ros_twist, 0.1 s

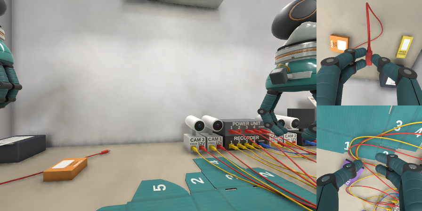R 462 -258 1006, 7 -4 -100, 85 53 4, 22, tips 0 -20 146, 12 19 147, -12 19 147. L 393 437 1070, 6 3 -100, -32 95 0, 6, tips 0 11 145, 12 -12 146, -12 -12 146. Base. Head 7 0. Camera 195 11 1062, 99 12 0, 12 -99 0

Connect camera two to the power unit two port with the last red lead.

right_twist: {linear: {x: 0.000, y: 0.000, z: 0.000}, angular: {x: 0.00, y: 0.00, z: 0.00}}
right_gripper: {position: 0.022}
right_thumb: {thumb_x: 0.000, thumb_y: 0.000, thumb_z: 0.000}
right_index: {index_x: 0.000, index_y: 0.000, index_z: 0.000}
right_middle: {middle_x: 0.000, middle_y: 0.000, middle_z: 0.000}
left_twist: {linear: {x: 0.064, y: -0.067, z: 0.000}, angular: {x: 0.00, y: 0.00, z: -0.16}}
left_gripper: {position: 0.000}
left_thumb: {thumb_x: 0.000, thumb_y: 0.000, thumb_z: 0.000}
left_index: {index_x: 0.000, index_y: 0.000, index_z: 0.000}
left_middle: {middle_x: 0.000, middle_y: 0.000, middle_z: 0.000}
cmd_vel: {linear: {x: 0.000, y: 0.017}, angular: {z: 0.15}}
head: {pan: 0.00, tilt: 0.00}
